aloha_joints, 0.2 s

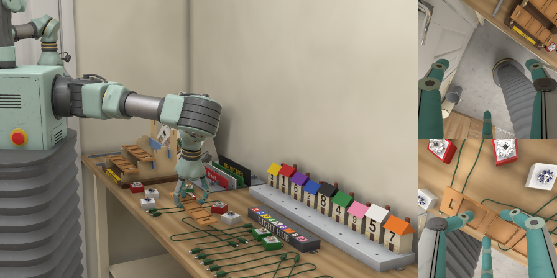R joints 90 123 -116 134 -126 72 -34, 170 -487 71, 17 8 -98, -88 -45 -19, 56, tips 0 -35 146, 32 17 147, -32 17 146. L joints 111 7 -103 49 -108 118 -89, 614 69 340, 0 0 -100, 0 -100 0, 142, tips 0 82 147, 71 -41 147, -71 -41 147. Torso joints 444. Base. Camera -1431 -617 666, 97 4 -24, 4 -100 1
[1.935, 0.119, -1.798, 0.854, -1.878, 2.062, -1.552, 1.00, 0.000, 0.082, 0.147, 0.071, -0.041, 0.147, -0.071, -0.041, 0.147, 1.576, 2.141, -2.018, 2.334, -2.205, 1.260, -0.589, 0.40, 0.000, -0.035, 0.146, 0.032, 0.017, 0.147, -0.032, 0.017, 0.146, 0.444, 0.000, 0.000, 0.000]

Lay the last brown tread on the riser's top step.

[1.936, 0.120, -1.798, 0.855, -1.878, 2.064, -1.554, 1.00, 0.000, 0.082, 0.147, 0.071, -0.041, 0.147, -0.071, -0.041, 0.147, 1.628, 1.938, -1.968, 2.366, -2.236, 1.370, -0.374, 0.29, 0.000, -0.035, 0.146, 0.029, 0.016, 0.146, -0.029, 0.017, 0.145, 0.443, 0.000, 0.000, 0.000]
